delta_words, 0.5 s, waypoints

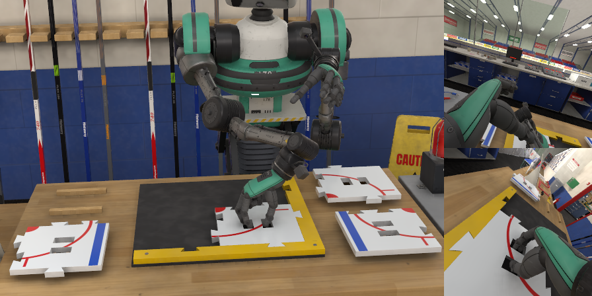R 75 758 1440, -4 100 -2, -100 -4 -6, 26, tips 15 27 124, 23 66 125, 8 70 125, -10 43 56, -22 42 51. L 207 470 1544, -61 51 -61, -53 31 79, 96, tips 15 12 123, 21 -106 124, 4 -106 125, -13 -107 122, -28 -104 102. Base. Camera 785, -1 36 93, 100 2 0

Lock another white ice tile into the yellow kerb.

R left 13 up 41 near 8 tipnear 7 ccw 5 tipright 1 open 1t500499500i500501500m499499500r500497508l501497507 L up 1 tipaway 0 B500500500
